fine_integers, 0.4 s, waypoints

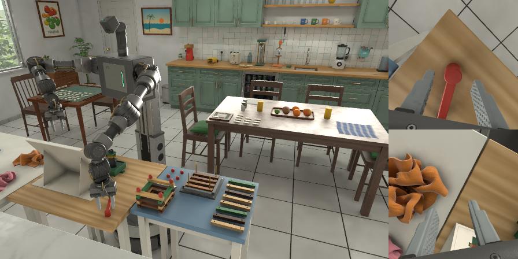R 430 -259 203, 0 0 -100, -82 57 0, 41. L 608 469 60, 0 0 -100, 73 -69 0, 51. Base. Camera 1134 1396 880, -73 -56 -40, -61 79 -1
42994,-25946,20309,14491,-27843,9,4072,60755,46897,6001,28819,12430,-63,5058,0,0,0

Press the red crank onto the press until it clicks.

43067,-25927,20304,14543,-27872,35,4072,60755,46897,2001,28851,12441,-72,5058,1,0,1
